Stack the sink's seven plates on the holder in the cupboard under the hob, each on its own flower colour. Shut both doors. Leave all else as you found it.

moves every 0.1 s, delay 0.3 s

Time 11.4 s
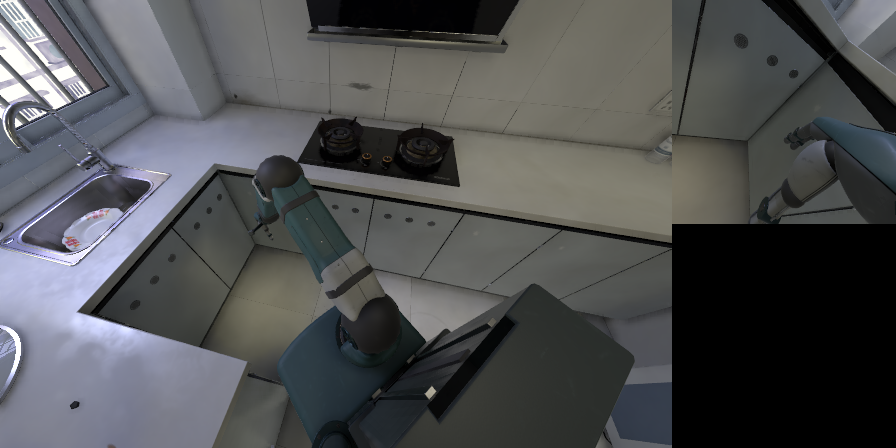C552 R421706402499600500441500580096t515488623i521606624m504606625e472581341 E464552

hold
E510499
E535495
E569490
E600485
E620483
E621483
E604485
E571490
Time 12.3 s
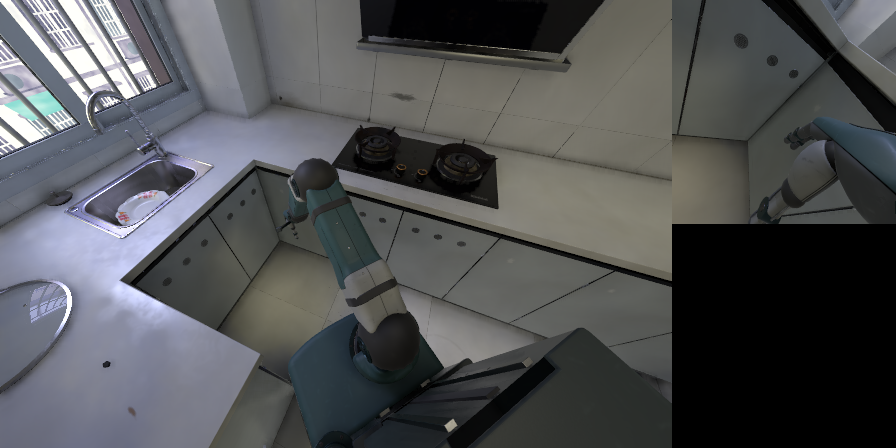C550 R473707417499600500466500594096t515488623i521606624m504606625e504582345 E480549

hold
hold
hold
hold
hold
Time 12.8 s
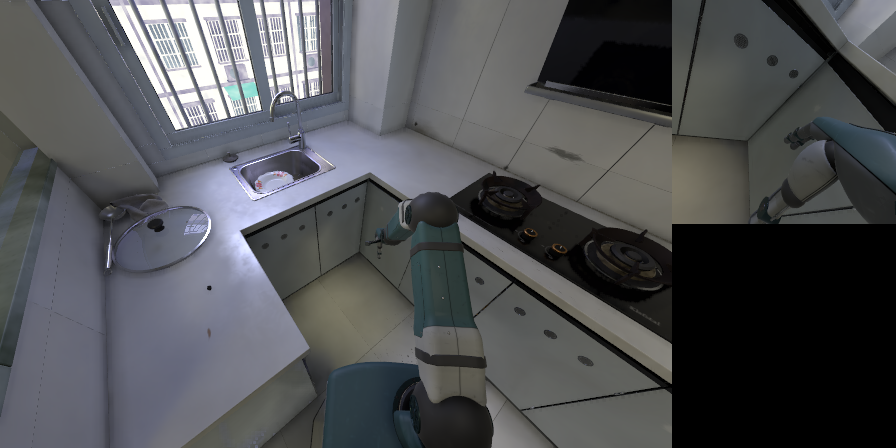C547 R555708411499600500509500600096t515488623i521606624m504606625e553583332 E505546

hold
Ri500498501m500505500
Rm500518495
Ri501485504m500519494
Ri502480504m500518492
Ri503480503m500513494
Ri502480501m500509496
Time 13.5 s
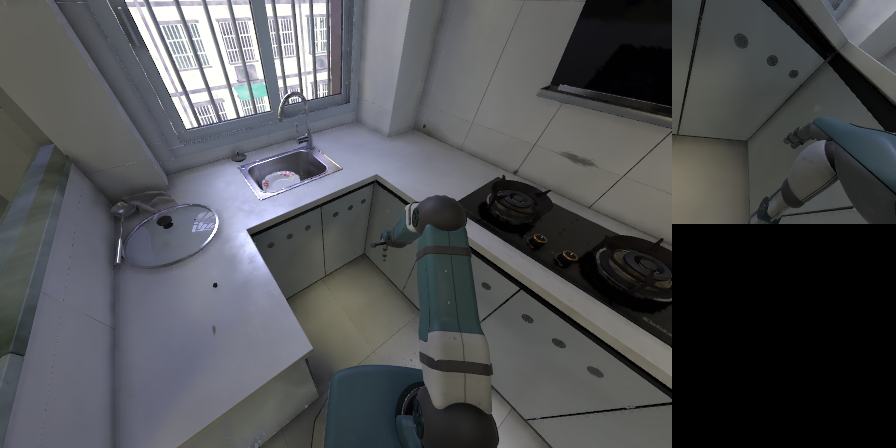C546 R557708410499600500510500600096t515488623i521603625m504618623e554583331 E506546

Ri500480499m500506498
Ri499480498m500505498
Ri498481496m500504498
Ri498481495
Ri498483494
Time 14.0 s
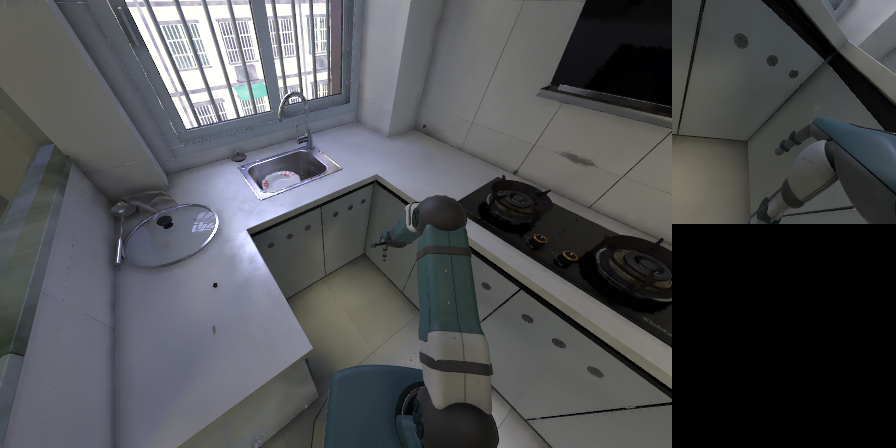C546 R557708410499600500510500600096t515488623i524570628m504636615e554583331 E506546

Ri498488494
Ri499493496
Ri499495496 B492500502
Ri499496496 B479500506
Ri499496496 B463500511
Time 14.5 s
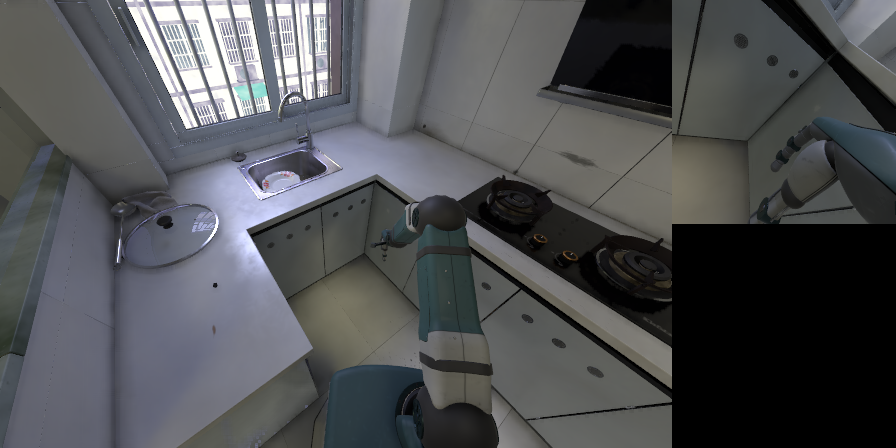C546 R557708410499600500510500600089t515488623i521544620m504639614e554583331 E506546

Ri500497496 B451499515
Ri500497496 B443499518
Ri500497496 B439499519
Ri499497495 B439499518
Ri499497495 B444499517
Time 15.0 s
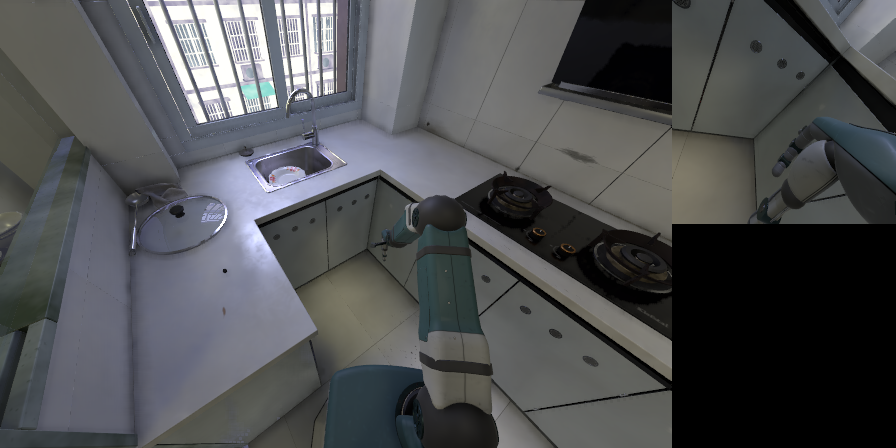C546 R557709410499600500510500600086t515488623i520537614m504639614e553583328 E506546

Ri499497495 B453499514
Ri500498495 B465500510
Ri500498495 B480500505
Ri500498495 B493500499
Ri500499495 B499500490
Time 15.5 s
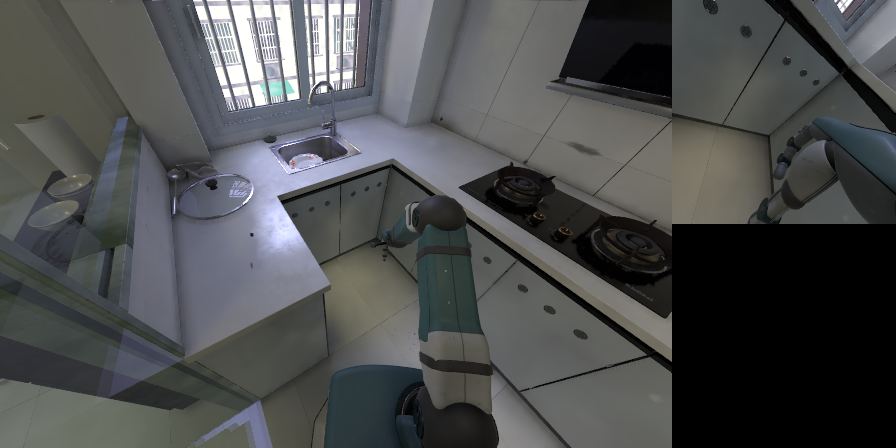C546 R557708410499600500510500600083t515488623i519533606m504639614e553583330 E506546

Ri500499495 B498500475
R501499499i500499495 B496500461
Ri500499495 B494500448
R501500500i500499495 B493500438
R501500500i500500495 B492500430
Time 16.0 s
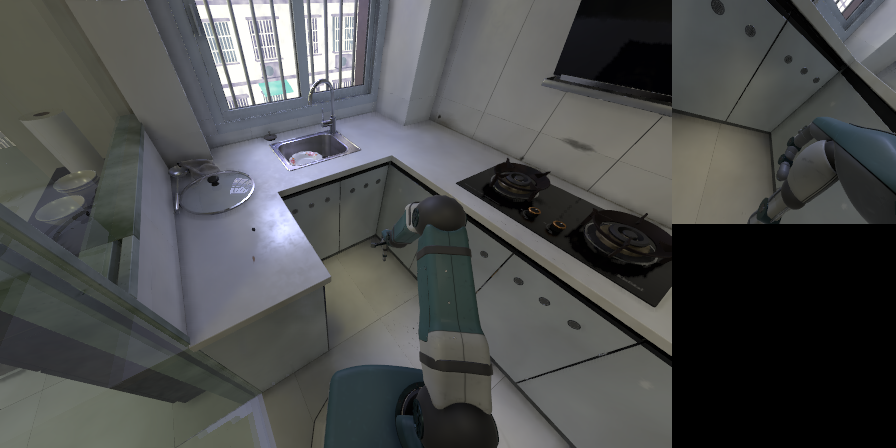C546 R557708410499600500510500600082t515488623i519530598m504639614e555583331 E506546

Ri500500495 B491500425
Ri500500495 B491500422
Ri500500495 B491500422
R501500500i500501495 B491500424
Ri500501495 B491500429
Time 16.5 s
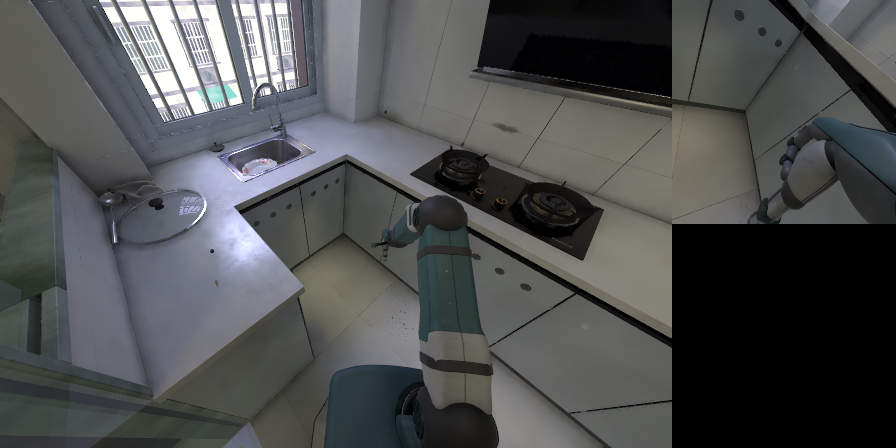C546 R557709410499600500510500600081t515488623i519529589m504639614e556583330 E506546

R500500500i500501495 B493500436
Ri500501495 B494500447
Ri500502495 B495500459
Ri500502495 B496500472
R499499500i500502496 B498500486
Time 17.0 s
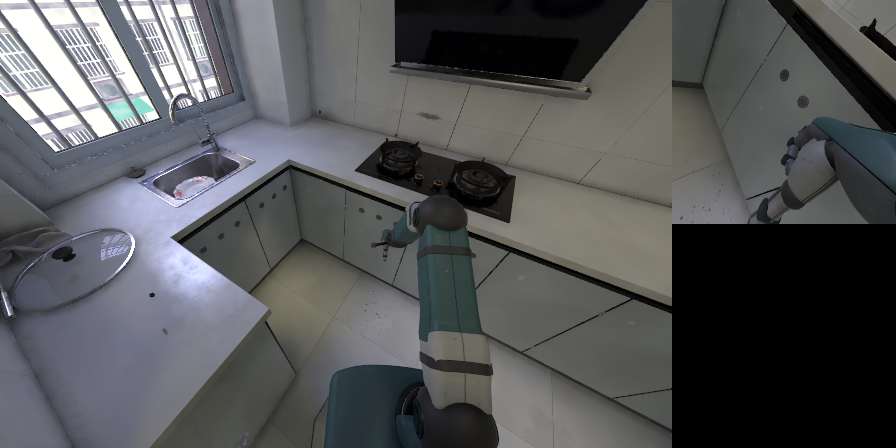C546 R557708410499600500510500600082t515488623i519530581m504639614e555583331 E506546

R498500500i501502496
Ri501502496
Ri501503496
Ri500503496
Ri500503496
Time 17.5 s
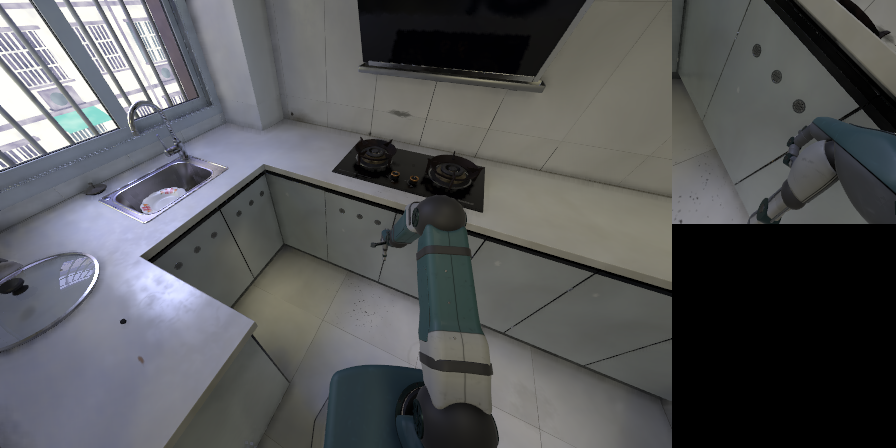C546 R557708410499600500510500600084t515488623i519534573m504639614e554583331 E506546

Ri500503496
Ri500503496
Ri501503497
Ri501503497
hold
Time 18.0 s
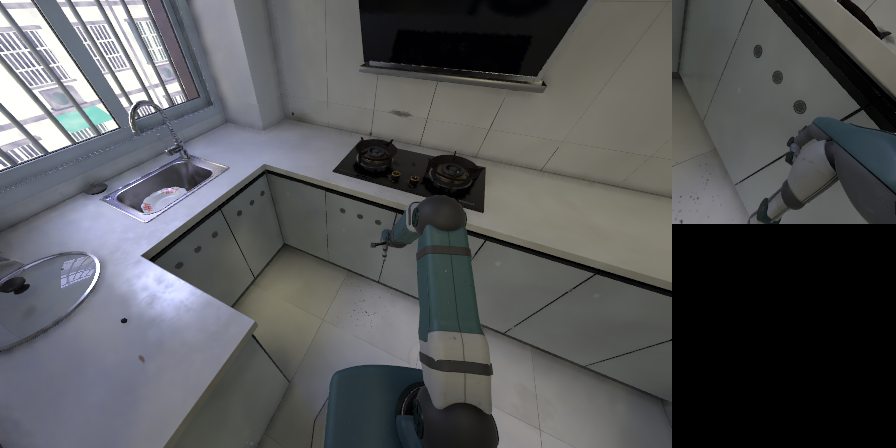C546 R557708410499600500510500600086t515488623i520538567m504639614e554583331 E506546

R499498498502500500500
R494493492509499499500
R489487485516498499500
R487484483519498498500
R488485484519497498500
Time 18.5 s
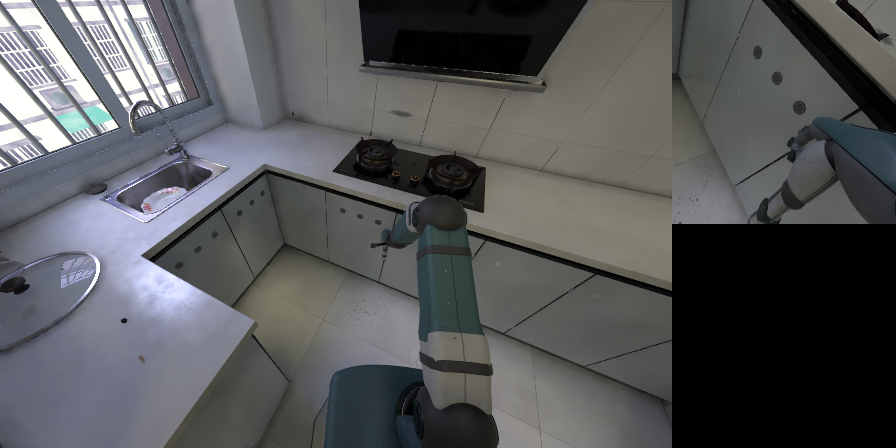C546 R556707409500600505509495599088t515488623i521542563m504639614e553582330 E506546

R488486485518497499500
R488484487519498499500
R490484490519498499500
R493485497519498499500
R498486511518500499500
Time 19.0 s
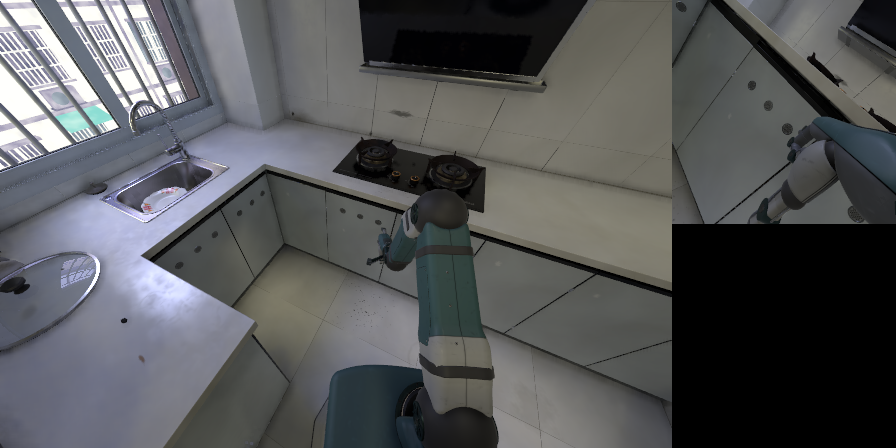C546 R550699402502592538505462592088t515488623i521542563m504639614e550577328 E506546

R505487526515501500500
R514492540510502500500
R517496542506503500500
R512499526
R505499508
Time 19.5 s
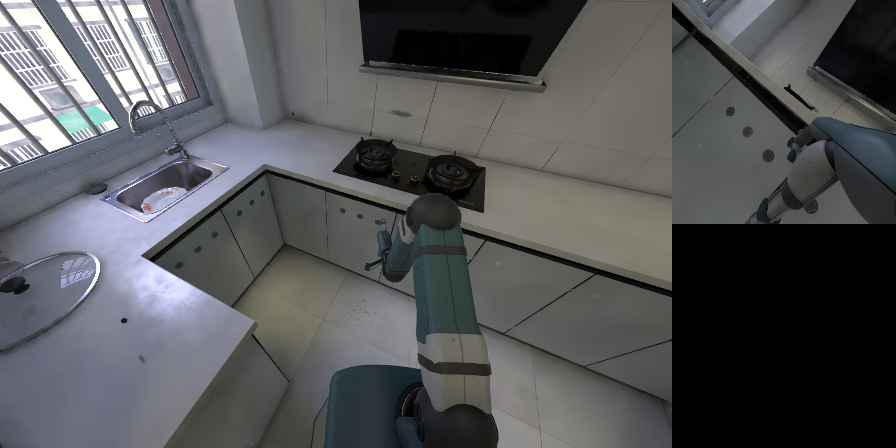C546 R551691412503578562504438578088t515488623i521542563m504639614e551583331 E506546

hold
hold
R505500510500501499500
R509500518
R510501520500501500500
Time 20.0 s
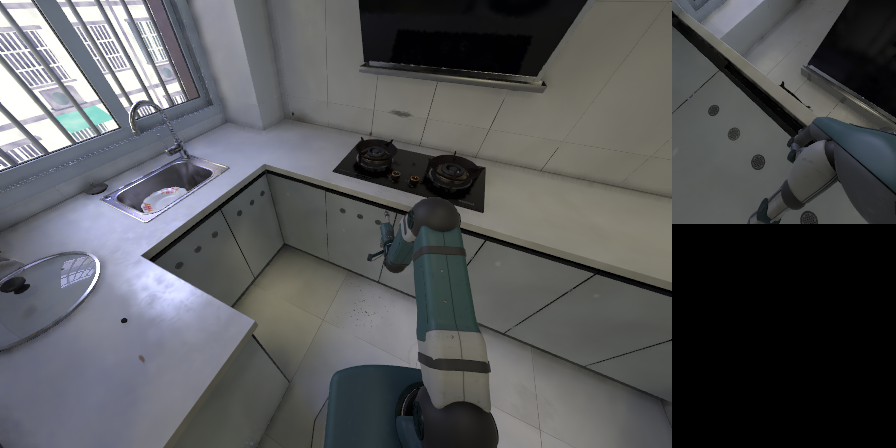C546 R554691418504577564505436577088t515488623i521542563m504639614e552586332 E506546

R509501517500501500500
R508500514500501500500
R507501512499501500500
R504502507496501501500m500500501
R501502500493500501500m500499502
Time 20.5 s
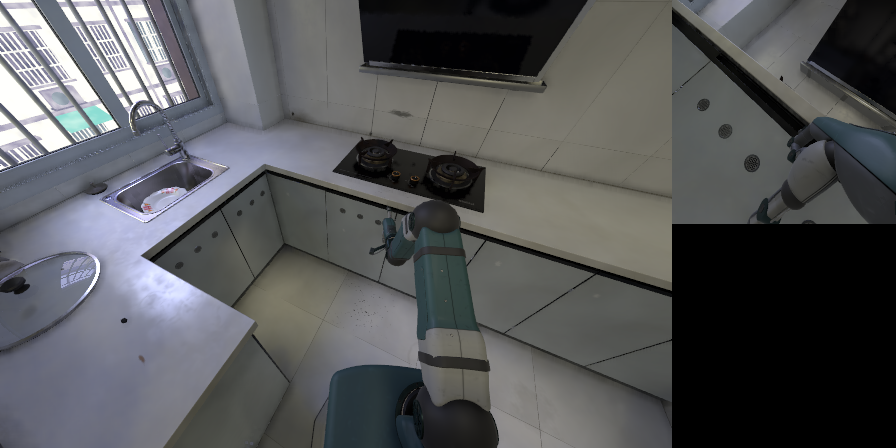C546 R558691427506577564506436576088t515488623i521542563m504640613e554589334 E506546

R500500495490500501500m500497504
R499502493487500501500m500494505
R498502492485500501500m499489508
R498502492484500501500
R498502492483500502500m499485511
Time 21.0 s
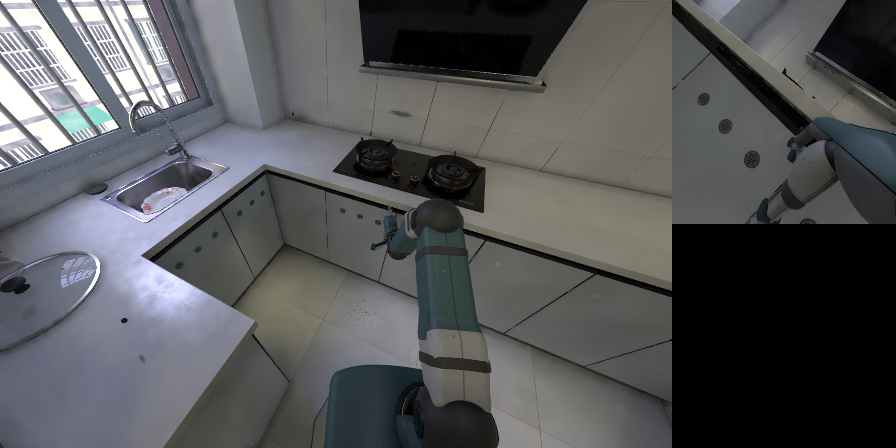C546 R559691427505584554507445583091t515488623i521542563m505645610e554585332 E506546

R497503492484500502500
R496506490488500501500
R495508488
R494509487495499501500
R493509486496499501500
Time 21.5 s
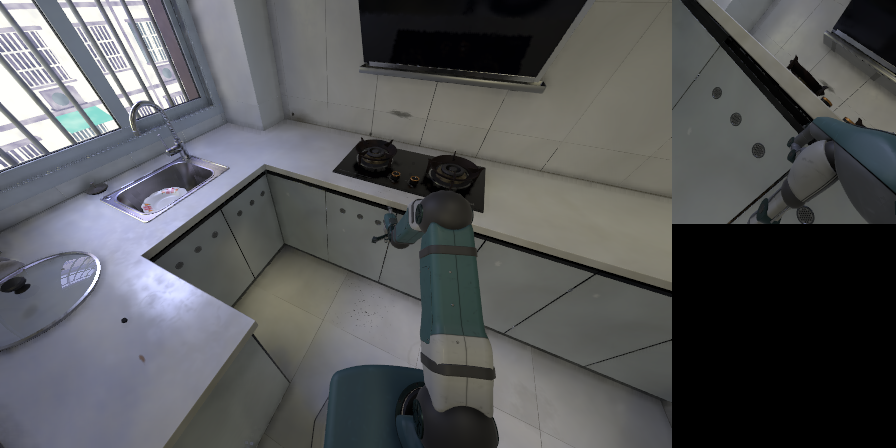C546 R558689423504593537508463592094t515488623i521542563m502650605e554578328 E506546

R490510483499499501500m501481515
R487510477502498500500
R484510472504498500500
R482510469504497500500
R480509466504497501500
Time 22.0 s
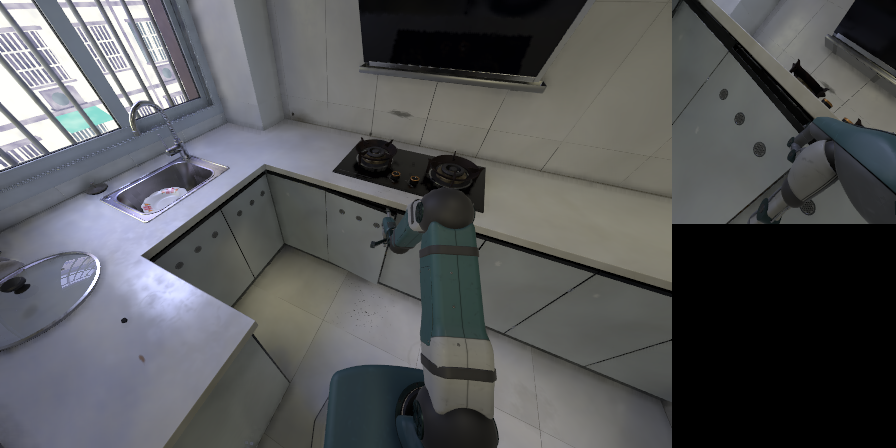C546 R555690416504591541506459591093t515488623i521542563m503649606e552575327 E506546

R479508464504497501500
R480507464503497501500
R483505466502497501500
R490502468
R499498468
